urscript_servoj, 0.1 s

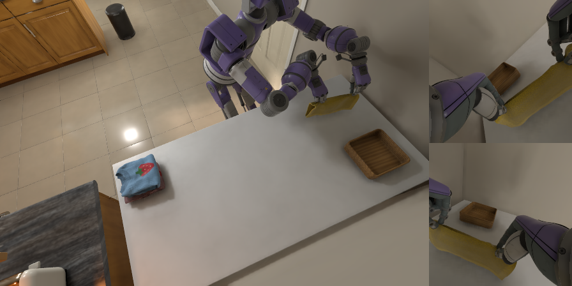R joints 86 8 -89 110 19 -114 128, 457 62 953, 28 16 -95, 80 -59 13, 0, tips 14 40 123, 16 56 125, 6 45 63, -10 43 56. L joints 54 42 -26 101 55 -66 -10, 558 199 951, 14 -2 -99, -79 60 -13, 0, tips 16 -40 123, 16 -56 124, 7 -45 62, -10 -43 56. Torso joints 469. Base. Camera 565 -756 1833, -37 30 -88, 75 66 -9
servoj([1.4945, 0.1438, -1.5465, 1.9118, 0.3393, -1.9906, 2.2389]) # right
rq_move(255) # right
set_thumb([0.014, 0.040, 0.123]) # right
set_index([0.016, 0.056, 0.125]) # right
set_middle([0.006, 0.045, 0.063]) # right
set_ring([-0.010, 0.043, 0.056]) # right
servoj([0.9400, 0.7267, -0.4553, 1.7686, 0.9606, -1.1591, -0.1674]) # left
rq_move(255) # left
set_thumb([0.016, -0.040, 0.123]) # left
set_index([0.016, -0.056, 0.124]) # left
set_middle([0.007, -0.045, 0.062]) # left
set_ring([-0.010, -0.043, 0.056]) # left
set_torso([0.469])
set_base([0.000, 0.000, 0.0000])

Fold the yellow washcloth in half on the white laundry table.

servoj([1.5284, 0.1995, -1.5798, 1.9732, 0.3787, -2.0142, 2.2865]) # right
set_thumb([0.020, 0.072, 0.106]) # right
set_index([0.023, 0.023, 0.105]) # right
servoj([0.9640, 0.6791, -0.4826, 1.7709, 0.9406, -1.1681, -0.1503]) # left
set_thumb([0.020, -0.072, 0.106]) # left
set_index([0.024, -0.024, 0.105]) # left
set_middle([0.007, -0.045, 0.063]) # left
set_ring([-0.010, -0.042, 0.057]) # left
set_base([0.000, 0.000, 0.0001])
